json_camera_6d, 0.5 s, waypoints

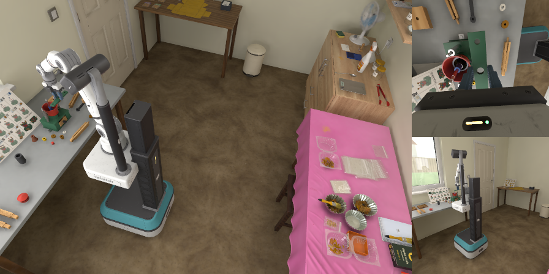R -961 -259 1701, -7 64 76, 96 26 -13, 30. Base. Camera 1441, 7 -64 -77
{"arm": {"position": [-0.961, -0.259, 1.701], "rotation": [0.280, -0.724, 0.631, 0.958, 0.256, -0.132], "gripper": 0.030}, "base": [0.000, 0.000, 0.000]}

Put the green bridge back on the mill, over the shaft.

{"arm": {"position": [-1.043, -0.267, 1.680], "rotation": [0.276, -0.724, 0.632, 0.959, 0.253, -0.129], "gripper": 0.000}, "base": [0.000, 0.000, 0.000]}
